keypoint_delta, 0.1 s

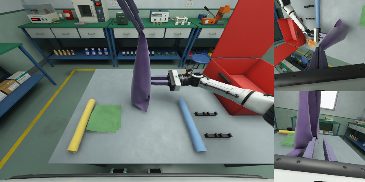R 68 358 406, -99 10 11, 11 0 99, 28. L 8 77 345, 54 82 20, -82 56 -11, 2. Base. Head 0 48. Camera 1300, 0 74 67, 100 0 0

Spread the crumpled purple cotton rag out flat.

R490501500500500500500500500 L500500500504497501496502499 B500500500
